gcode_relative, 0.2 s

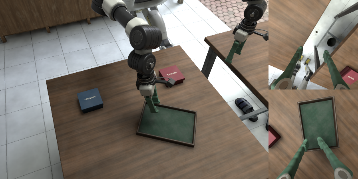R 821 -334 72, 15 21 -97, 83 -56 0, 34. L 702 157 95, 0 0 -100, 39 -92 0, 80. Camera 1282 -614 825, -59 24 -77, 37 93 0

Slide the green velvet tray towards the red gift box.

T1 G91 G1 X-22.4 Y9.1 Z3.0 A-0.1 B-0.1 C-0.6 S33.6
T2 G91 G1 X0.0 Y0.4 Z0.0
